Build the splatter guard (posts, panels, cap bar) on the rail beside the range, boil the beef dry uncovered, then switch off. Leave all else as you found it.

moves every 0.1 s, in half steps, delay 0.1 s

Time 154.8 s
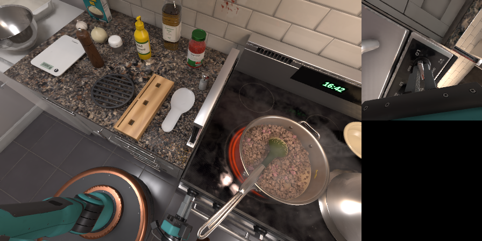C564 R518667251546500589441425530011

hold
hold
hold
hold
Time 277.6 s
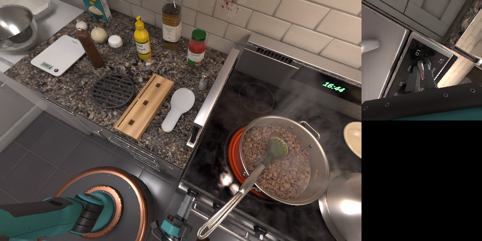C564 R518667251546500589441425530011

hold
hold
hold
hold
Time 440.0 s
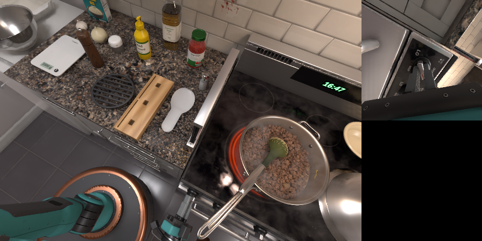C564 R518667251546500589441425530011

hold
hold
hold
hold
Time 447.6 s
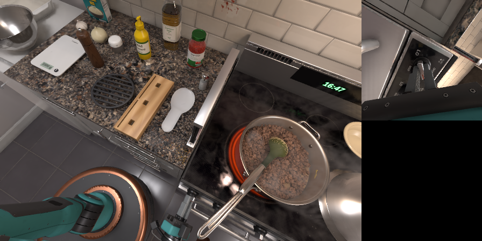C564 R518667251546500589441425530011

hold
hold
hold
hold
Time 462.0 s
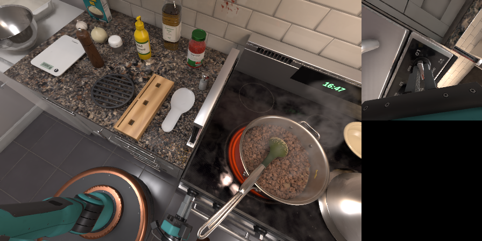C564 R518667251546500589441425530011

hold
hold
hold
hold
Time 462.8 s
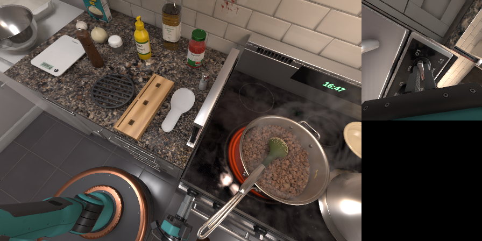C564 R518667251546500589441425530011

hold
hold
hold
hold
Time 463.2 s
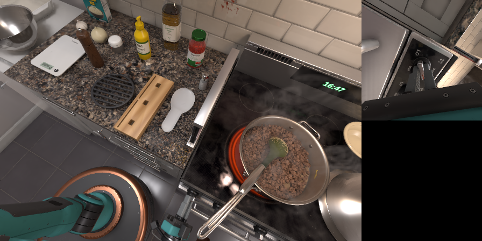C564 R518667251546500589441425530011

hold
hold
hold
hold
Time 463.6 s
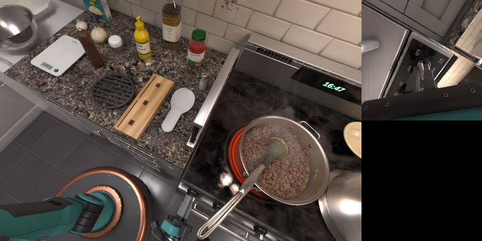C564 R518667251546500589441425530011

hold
hold
hold
hold
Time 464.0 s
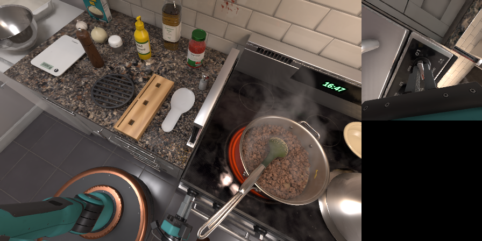C564 R518667251546500589441425530011

hold
hold
hold
hold
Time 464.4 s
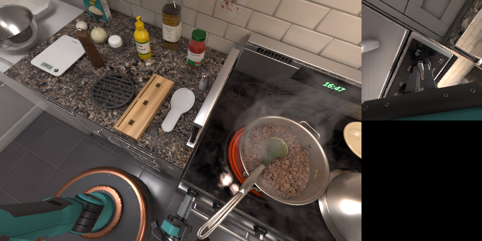C564 R518667251546500589441425530011

hold
hold
hold
hold
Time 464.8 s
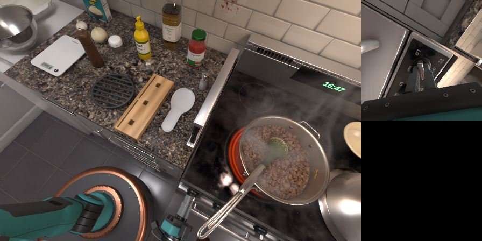C564 R518667251546500589441425530011

hold
hold
hold
hold
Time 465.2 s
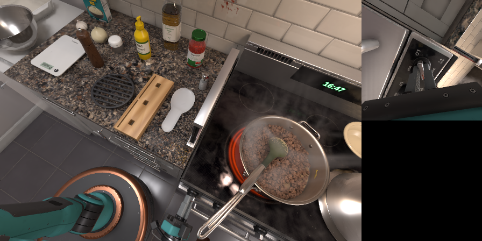C564 R518667251546500589441425530011

hold
hold
hold
hold
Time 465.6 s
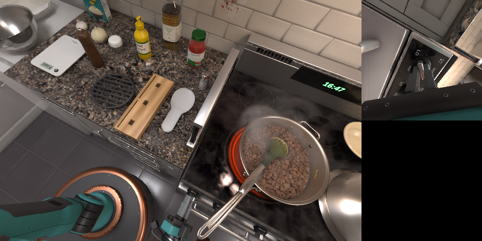C564 R518667251546500589441425530011

hold
hold
hold
hold
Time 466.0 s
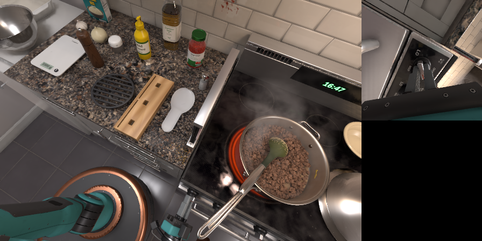C564 R518667251546500589441425530011

hold
hold
hold
hold
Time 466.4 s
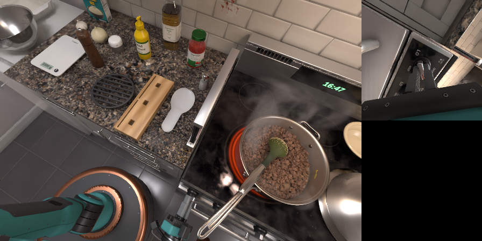C564 R518667251546500589441425530011

hold
hold
hold
hold
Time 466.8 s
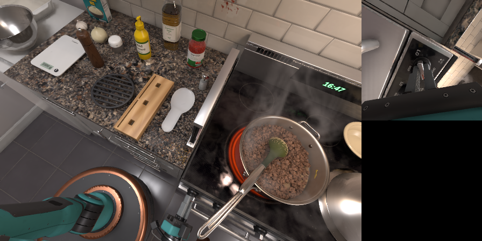C564 R518667251546500589441425530011

hold
hold
hold
hold
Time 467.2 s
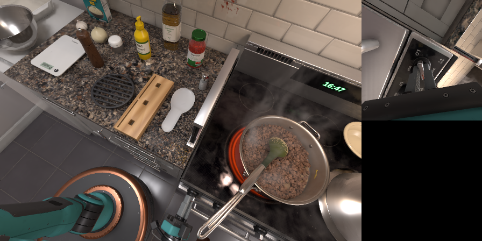C564 R518667251546500589441425530011

hold
hold
hold
hold
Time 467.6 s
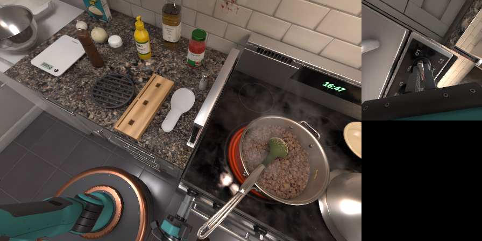C564 R518667251546500589441425530011

hold
hold
hold
hold
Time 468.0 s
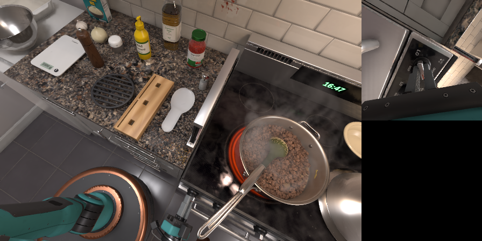C564 R518667251546500589441425530011

hold
hold
hold
hold
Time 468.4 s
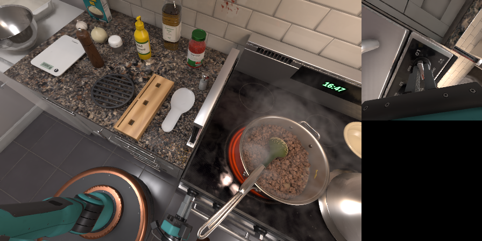C564 R518667251546500589441425530011

hold
hold
hold
hold
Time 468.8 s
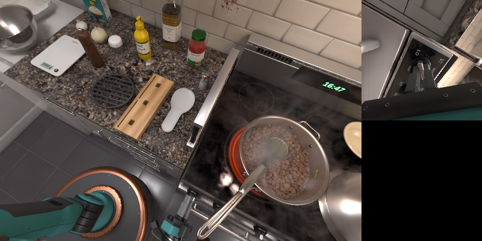C564 R518667251546500589441425530011

hold
hold
hold
hold
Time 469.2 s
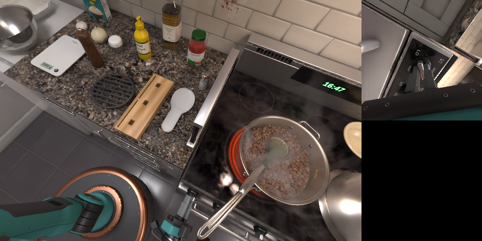C564 R518667251546500589441425530011

hold
hold
hold
hold
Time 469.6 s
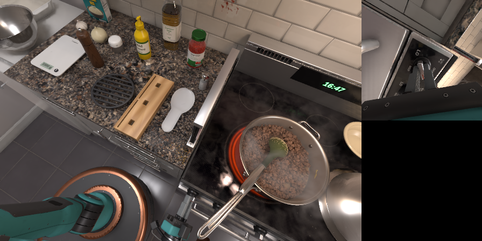C564 R518667251546500589441425530011

hold
hold
hold
hold
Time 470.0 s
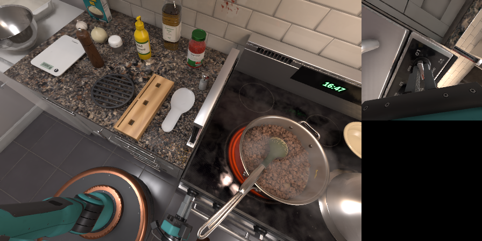C564 R518667251546500589441425530011

hold
hold
hold
hold
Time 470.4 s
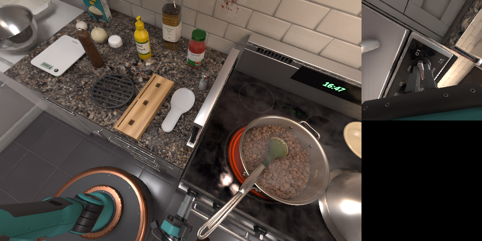C564 R518667251546500589441425530011

hold
hold
hold
hold
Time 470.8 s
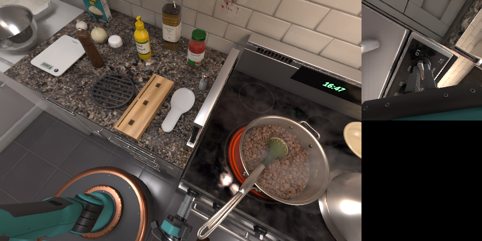C564 R518667251546500589441425530011

hold
hold
hold
hold
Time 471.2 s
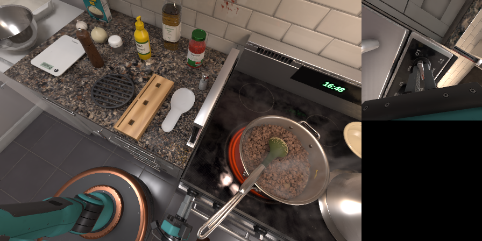C564 R518667251546500589441425530011

hold
hold
hold
hold
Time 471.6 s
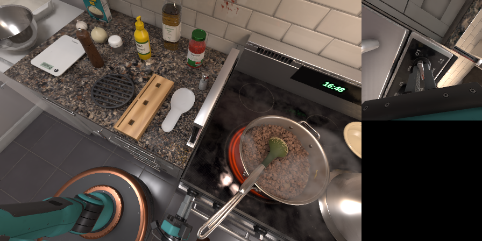C564 R518667251546500589441425530011

hold
hold
hold
hold
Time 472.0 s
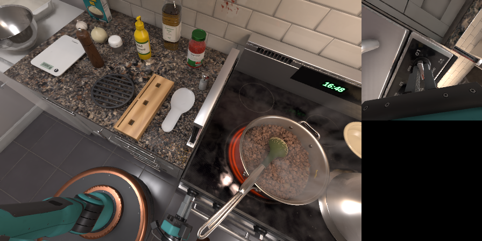C564 R518667251546500589441425530011

hold
hold
hold
hold
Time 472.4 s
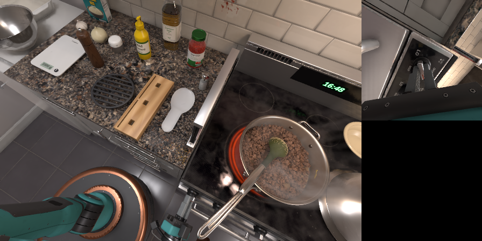C564 R518667251546500589441425530011

hold
hold
hold
hold
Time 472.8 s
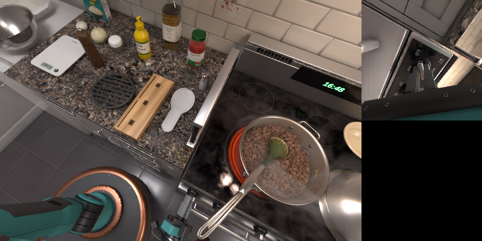C564 R518667251546500589441425530011

hold
hold
hold
hold
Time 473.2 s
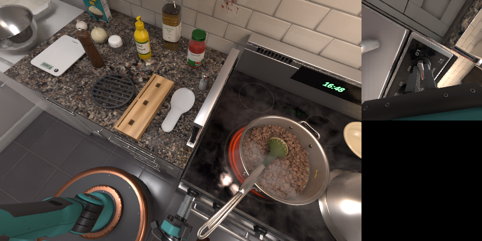C564 R518667251546500589441425530011

hold
hold
hold
hold
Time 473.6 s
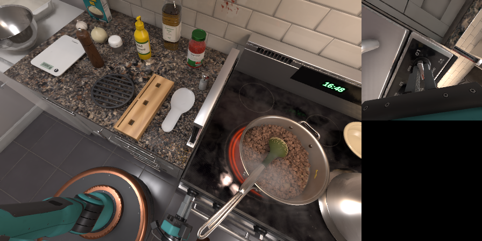C564 R518667251546500589441425530011

hold
hold
hold
hold
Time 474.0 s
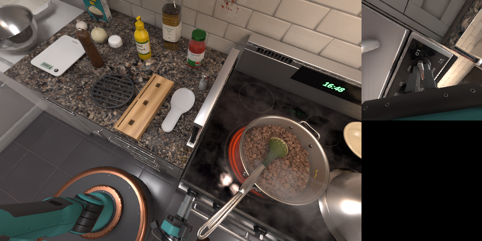C564 R518667251546500589441425530011

hold
hold
hold
hold
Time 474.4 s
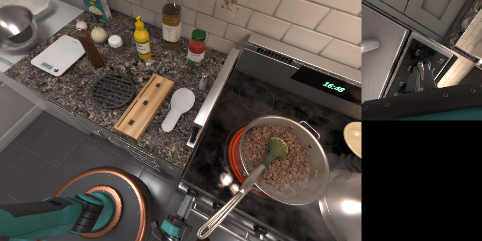C564 R518667251546500589441425530011

hold
hold
hold
hold
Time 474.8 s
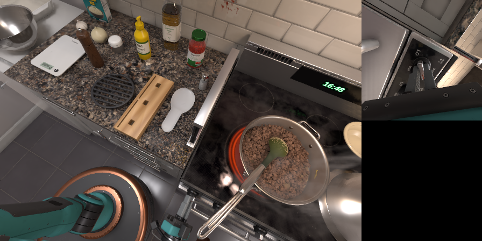C564 R518667251546500589441425530011

hold
hold
hold
hold
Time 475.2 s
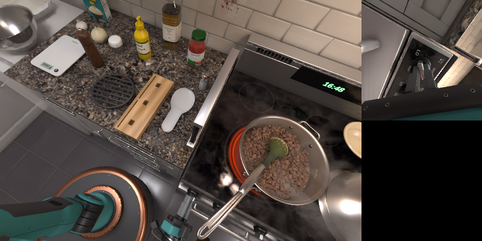C564 R518667251546500589441425530011

hold
hold
hold
hold
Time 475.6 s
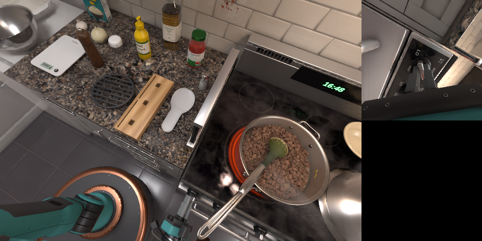C564 R518667251546500589441425530011

hold
hold
hold
hold
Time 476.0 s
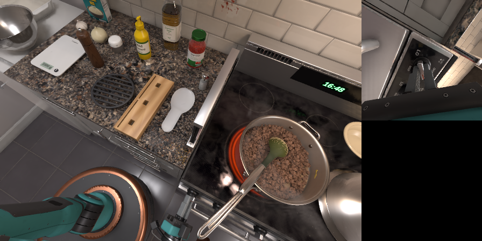C564 R518667251546500589441425530011

hold
hold
hold
hold
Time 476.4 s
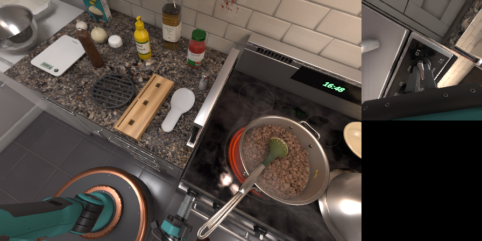C564 R518667251546500589441425530011

hold
hold
hold
hold
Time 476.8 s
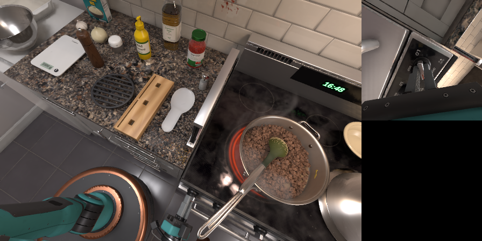C564 R518667251546500589441425530011

hold
hold
hold
hold
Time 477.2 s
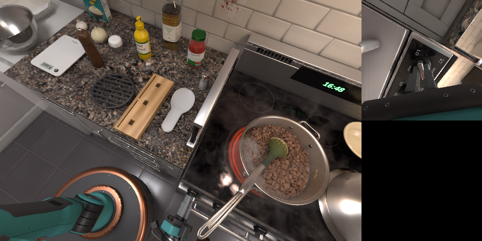C564 R518667251546500589441425530011

hold
hold
hold
hold
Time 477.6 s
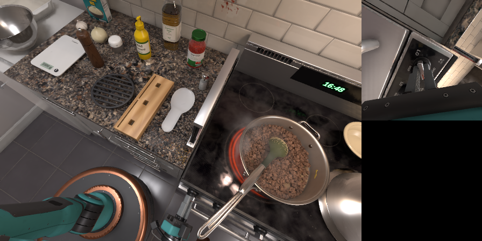C564 R518667251546500589441425530011

hold
hold
hold
hold
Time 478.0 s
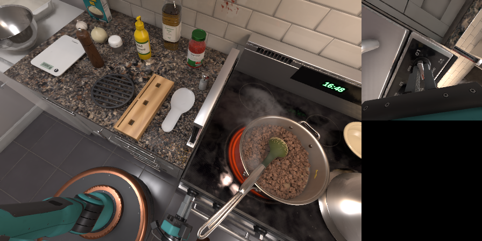C564 R518667251546500589441425530011

hold
hold
hold
hold
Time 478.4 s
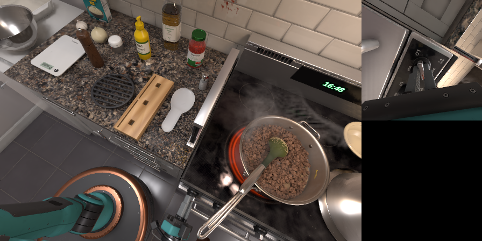C564 R518667251546500589441425530011

hold
hold
hold
hold
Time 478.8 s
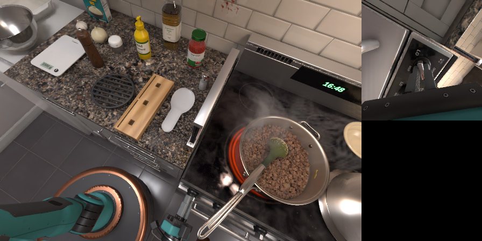C564 R518667251546500589441425530011

hold
hold
hold
hold
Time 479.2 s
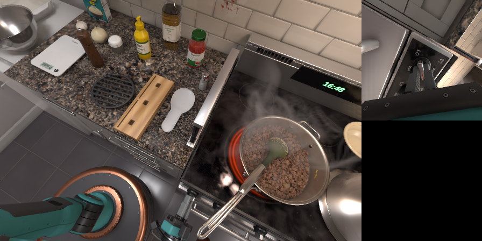C564 R518667251546500589441425530011

hold
hold
hold
hold
